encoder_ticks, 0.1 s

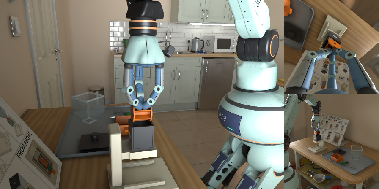R joints -27 32 81 -4 60 -61, 500 262 213, 1 1 -100, 1 100 1, 0, tips 0 -8 147, 5 5 146, -6 5 146. Torso joints 282. Base. Camera 598 689 361, -22 -93 -28, -97 22 1
1736,2408,2969,2008,2731,1358,0,0,-8,147,5,5,146,-6,5,146,282,0,0,2048

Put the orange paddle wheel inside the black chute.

1736,2413,2975,2008,2720,1358,0,0,5,139,-8,-5,137,7,-4,136,282,0,0,2048
